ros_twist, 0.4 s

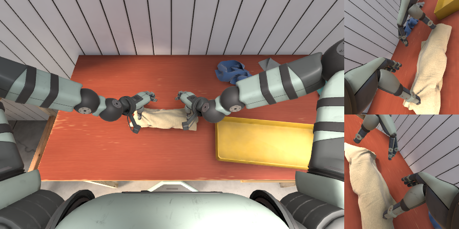R 458 -43 928, 11 15 -98, 89 43 17, 81, tips 12 -11 103, 18 89 104, 3 90 105, -10 90 102. L 456 102 930, 16 -7 -98, -78 60 -17, 81, tips 13 11 103, 18 -88 104, 3 -89 105, -11 -90 102. Base. Head 0 62. Camera 119 1 1515, 47 0 -88, 0 -100 0

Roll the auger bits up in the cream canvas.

right_twist: {linear: {x: -0.046, y: 0.015, z: -0.008}, angular: {x: 0.18, y: -0.13, z: -0.48}}
right_gripper: {position: 0.081}
right_thumb: {thumb_x: 0.000, thumb_y: 0.000, thumb_z: 0.000}
right_index: {index_x: 0.000, index_y: 0.000, index_z: 0.000}
right_middle: {middle_x: 0.000, middle_y: 0.000, middle_z: 0.000}
right_ring: {ring_x: 0.000, ring_y: 0.000, ring_z: 0.000}
left_twist: {linear: {x: -0.033, y: -0.015, z: -0.008}, angular: {x: -0.33, y: -0.05, z: 0.63}}
left_gripper: {position: 0.080}
left_thumb: {thumb_x: 0.000, thumb_y: 0.000, thumb_z: 0.000}
left_index: {index_x: 0.000, index_y: 0.000, index_z: 0.000}
left_middle: {middle_x: 0.000, middle_y: 0.000, middle_z: 0.000}
left_ring: {ring_x: 0.000, ring_y: 0.000, ring_z: 0.000}
cmd_vel: {linear: {x: 0.000, y: 0.000}, angular: {z: 0.000}}
head: {pan: 0.00, tilt: 0.00}
